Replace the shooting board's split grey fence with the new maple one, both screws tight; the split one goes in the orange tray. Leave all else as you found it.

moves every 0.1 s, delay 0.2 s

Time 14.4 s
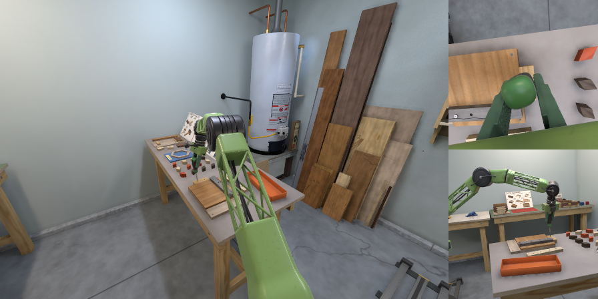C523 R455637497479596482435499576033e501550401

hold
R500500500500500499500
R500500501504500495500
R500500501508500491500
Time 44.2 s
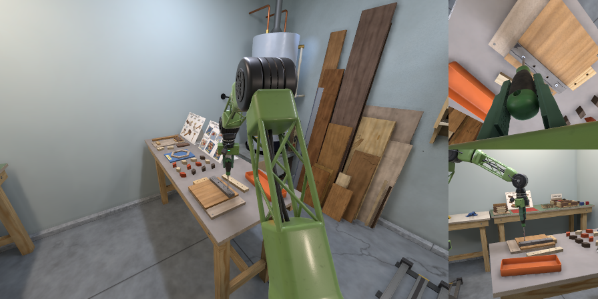C523 R506623467500600500400500503033e524509365

R501497500500533500500
R500500500500539500500
R500500500500539500500
R500500500500539500500
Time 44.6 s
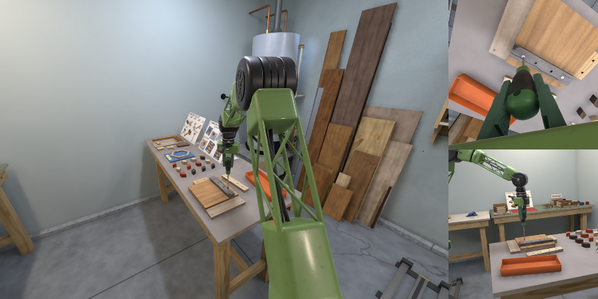C523 R506622467500600500405500531033e524509364

R500500500500539500500
R500499500500538500500
R500499500500538500500
R500500500500539500500
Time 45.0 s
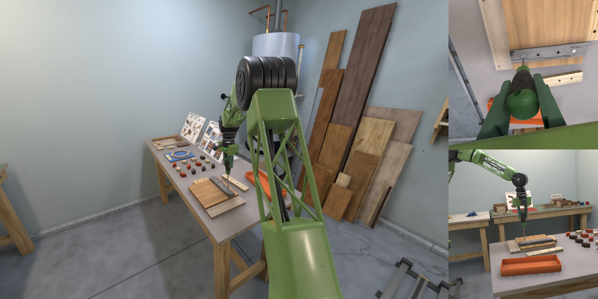C523 R506622467500600500440500580033e524509364

R500500500500539500500
R500500500500539500500
R500500500500539500500
R500500500500539500500
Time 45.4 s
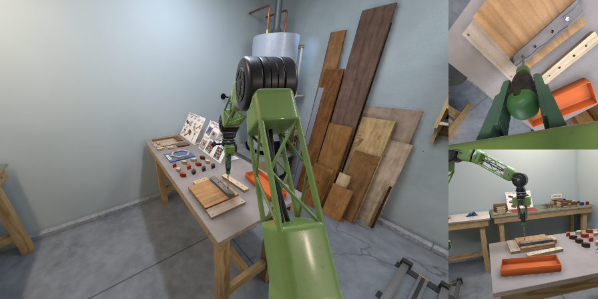C523 R506622467500600500496500600033e524509364

R500500500500539500500
R500500500500539500500
R500499500500539500500
R500499500500539500500
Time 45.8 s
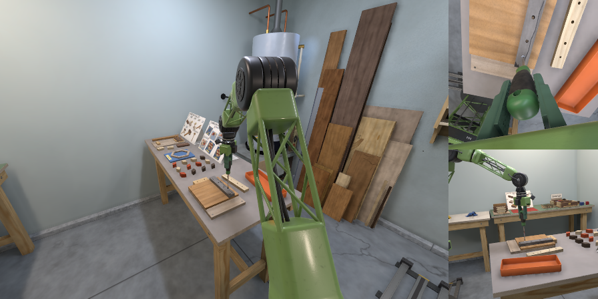C523 R506622467500600500554500584033e524509365

R500500500500538500500
R500500500500538500500
R500500500500539500500
R500500500500539500500
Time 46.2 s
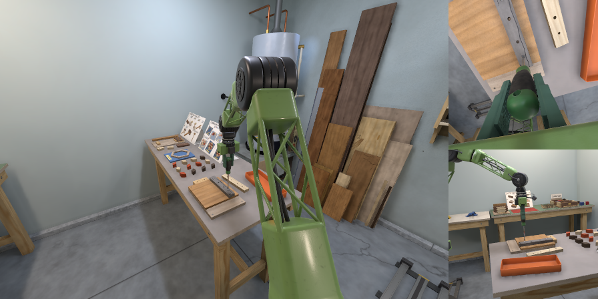C523 R506622467500600500592500539033e524509365

R500500500500539500500
R500500500500539500500
R500499500500539500500
R500499500500539500500
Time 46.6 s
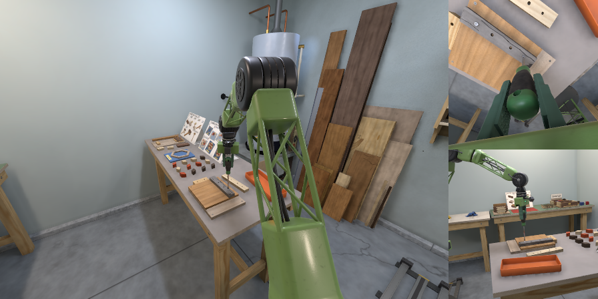C523 R506622467500600500598500480033e524509365

R500500500500539500500
R500500500500539500500
R500500500500539500500
R500500499500538500500
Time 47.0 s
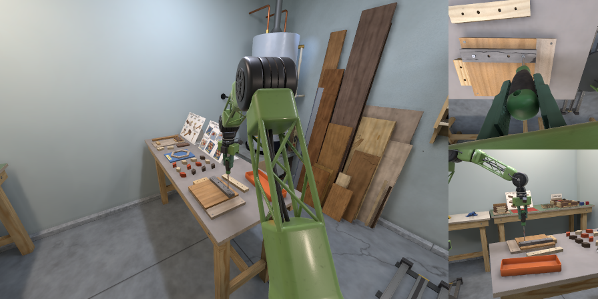C523 R506622467500600500569500428033e524509365

R500500500500538500500
R500500500500538500500
R500503500500526500500
R500506500
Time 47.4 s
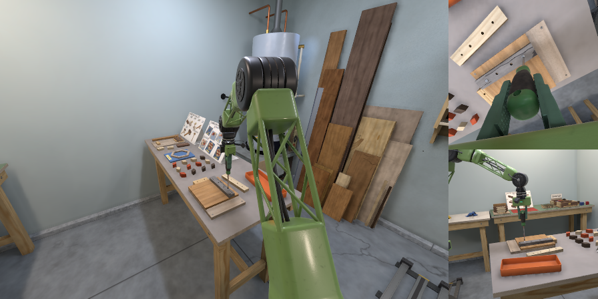C523 R506622467500600500516500401033e524509365

R500505500500488500500
R500502500500470500500
R500501500500462500500
R500501500500460500500
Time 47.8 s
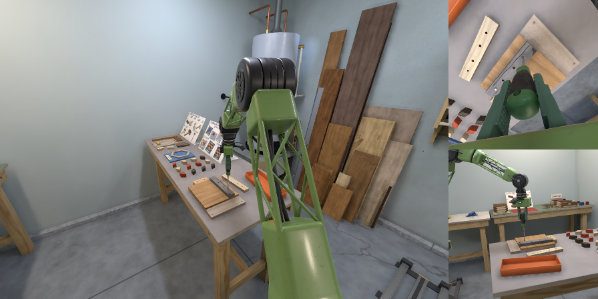C523 R506624467500600500501500400033e524509365

R500501500500460500500
R500501500500461500500
R500501500500461500500
R500501500500460500500
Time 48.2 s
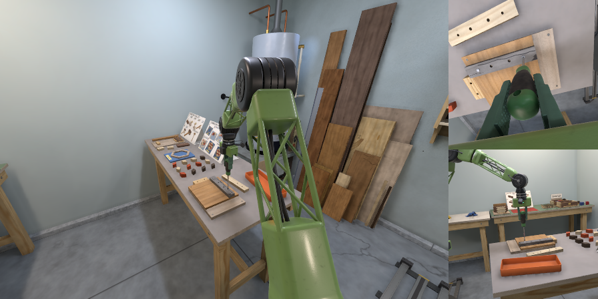C523 R506623467500600500558500418033e524509365

R500501500500460500500
R500501500500461500500
R500501500500461500500
R500501501500461500500
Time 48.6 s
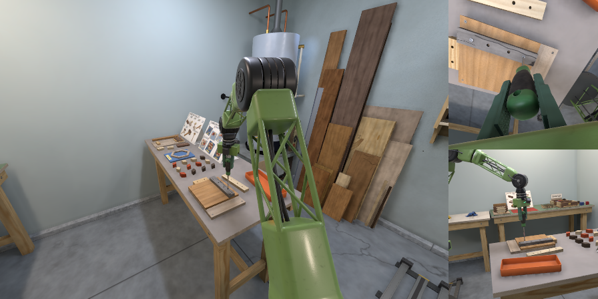C523 R506623467500600500594500466033e524509365

R500501500500461500500
R500501500500461500500
R500501500500461500500
R499501501500461500500
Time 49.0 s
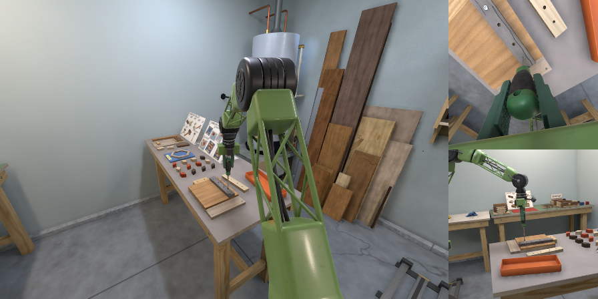C523 R506623467500600500597500526033e524509365

R500501500500461500500
R500501500500461500500
R500501500500461500500
R500501500500461500500
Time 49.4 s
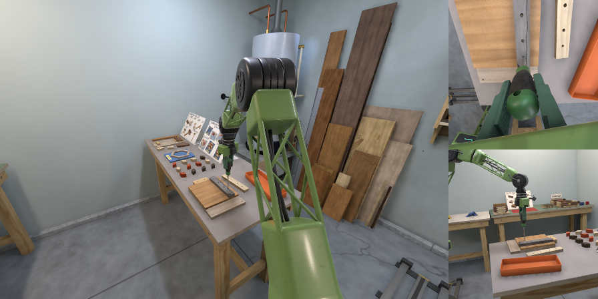C523 R506623467500600500565500576033e524509365

R500501500500460500500
R500501500500460500500
R499501500500461500500
R500501500500461500500
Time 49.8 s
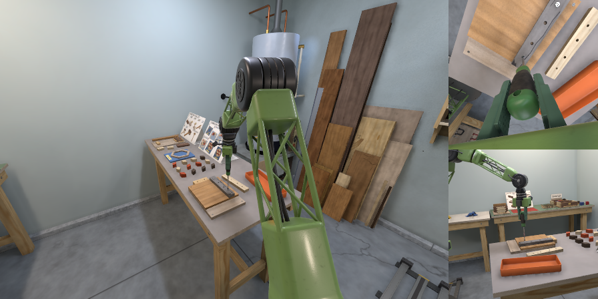C523 R506623467500600500509500600033e524509365

R500501500500461500500
R500501500500461500500
R500501500500461500500
R500501501500461500500
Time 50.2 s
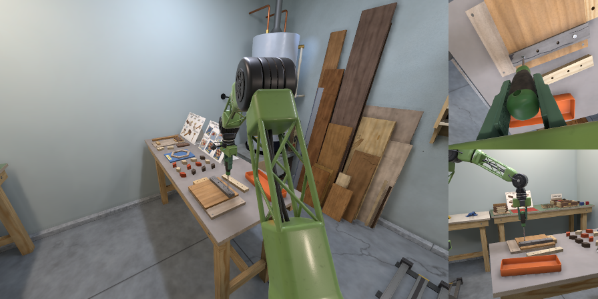C523 R506623467500600500451500587033e524509365

R500501500500461500500
R500501500500461500500
R500501500500461500500
R500501501500471500500
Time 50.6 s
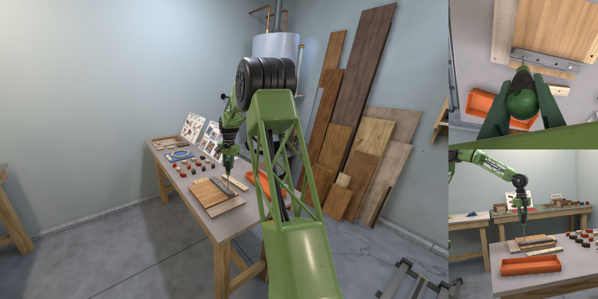C523 R506623467500600500410500543033e524509365

R500501500500488500500
hold
R500501500500500500500
hold
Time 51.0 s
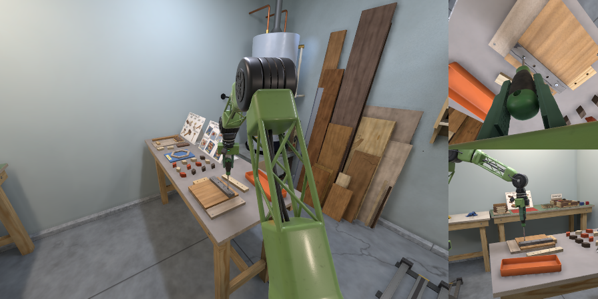C523 R506623467500600500400500503033e524509365

hold
R500499500500502500500
R500495500500503500500
R500494500500513500500
R500496500500528500500
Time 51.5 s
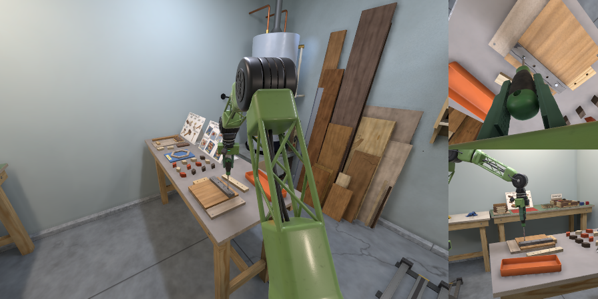C523 R506623467500600500400500504033e524509365

R499499500500537500500
R500500500500539500500
R500500500500539500500
R500500500500539500500
